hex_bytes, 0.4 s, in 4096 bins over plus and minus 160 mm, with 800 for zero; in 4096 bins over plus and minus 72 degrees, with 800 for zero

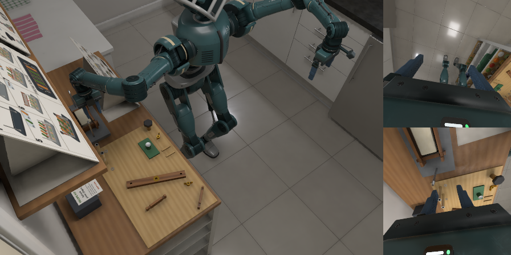R -440 1209 956, 10 99 -14, 82 0 57, 46. L 554 1011 1037, 0 100 0, -76 0 -65, 110. Base. Camera 1403, 1 81 59, 100 -1 0

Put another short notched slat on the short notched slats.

2AB83B8D480380B7DC0EF800800800800800800000800800800
